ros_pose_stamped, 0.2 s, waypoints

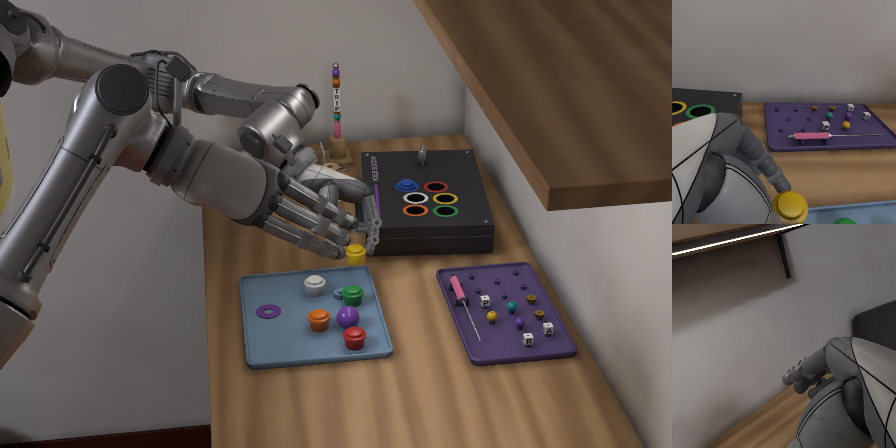R 534 -350 1123, 60 45 -66, 61 -79 2, 104, tips 9 -10 133, 25 112 135, 7 113 135, -11 113 131. L 630 93 824, 9 -62 -78, -98 -18 3, 17, tips 15 -26 134, 16 -71 135, 7 -47 75, -11 -43 66. Base. Camera 488 -1433 1680, 6 88 -47, 100 -9 -2
right_pose: {position: {x: 0.5339, y: -0.3504, z: 1.1230}, orientation: {x: -0.861, y: -0.298, z: -0.393, w: 0.126}}
right_gripper: {position: 0.1037}
right_thumb: {thumb_x: 0.0088, thumb_y: -0.0099, thumb_z: 0.1331}
right_index: {index_x: 0.0249, index_y: 0.1122, index_z: 0.1349}
right_middle: {middle_x: 0.0065, middle_y: 0.1127, middle_z: 0.1353}
right_ring: {ring_x: -0.0114, ring_y: 0.1131, ring_z: 0.1314}
left_pose: {position: {x: 0.6300, y: 0.0925, z: 0.8241}, orientation: {x: 0.725, y: -0.602, z: 0.249, w: 0.224}}
left_gripper: {position: 0.0166}
left_thumb: {thumb_x: 0.0146, thumb_y: -0.0263, thumb_z: 0.1340}
left_index: {index_x: 0.0163, index_y: -0.0713, index_z: 0.1354}
left_middle: {middle_x: 0.0072, middle_y: -0.0470, middle_z: 0.0750}
left_ring: {ring_x: -0.0108, ring_y: -0.0435, ring_z: 0.0664}
base: {forward: 0.0000, left: 0.0000, turn_left: 0.000}

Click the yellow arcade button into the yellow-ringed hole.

left_pose: {position: {x: 0.6541, y: 0.1169, z: 0.8570}, orientation: {x: 0.732, y: -0.594, z: 0.250, w: 0.222}}
left_gripper: {position: 0.0018}
left_thumb: {thumb_x: 0.0146, thumb_y: -0.0342, thumb_z: 0.1328}
left_index: {index_x: 0.0173, index_y: -0.0630, index_z: 0.1335}
left_middle: {middle_x: 0.0072, middle_y: -0.0469, middle_z: 0.0730}
left_ring: {ring_x: -0.0109, ring_y: -0.0435, ring_z: 0.0640}
base: {forward: 0.0000, left: -0.0001, turn_left: -0.001}
